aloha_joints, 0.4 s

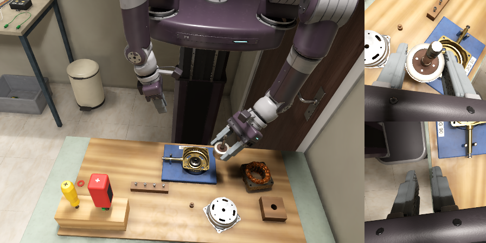R joints 11 6 79 99 89 17 -14, 248 -160 197, -2 30 -95, 100 6 0, 22. L joints -4 50 42 98 128 50 -11, 397 31 174, 31 -63 -71, -90 -44 0, 49. Torso joints 973. Base. Camera 867 -122 800, -68 4 -73, -2 100 7
[-0.066, 0.876, 0.736, 1.703, 2.230, 0.874, -0.197, 0.52, 0.196, 0.109, 1.380, 1.725, 1.553, 0.293, -0.252, 0.23, 0.973, 0.000, 0.000, 0.000]

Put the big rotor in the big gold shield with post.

[-0.260, 0.990, 0.750, 1.597, 2.226, 0.887, -0.213, 0.41, 0.194, 0.111, 1.379, 1.724, 1.553, 0.294, -0.251, 0.23, 0.973, 0.000, 0.000, 0.000]
